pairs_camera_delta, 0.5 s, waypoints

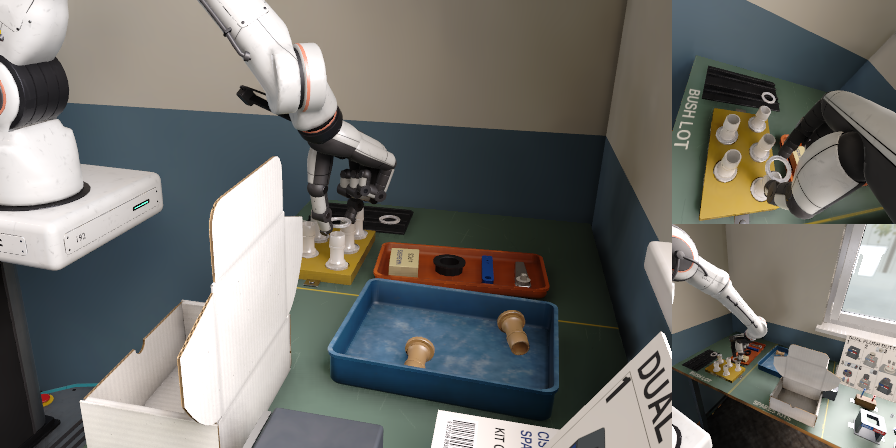R 6 -11 1067, -6 88 47, 69 -31 66, 21, tips 21 36 176, 21 94 178, 9 64 89, -14 60 80, -31 59 72. Base. Camera 478, 0 -93 -36

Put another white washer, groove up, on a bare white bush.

position x=-1 y=+13 z=-3 rotation rx=-0.6 ry=-0.2 rz=+0.7 grip=-15 thumb thumb_x=+1 thumb_y=+9 thumb_z=-2 index index_x=+1 index_y=-10 index_z=-2 middle middle_x=+0 middle_y=+0 middle_z=+0 ring ring_x=+0 ring_y=+0 ring_z=+0 little little_x=+1 little_y=+0 little_z=+0 | base forward=+0 left=+0 turn_left=+0.0
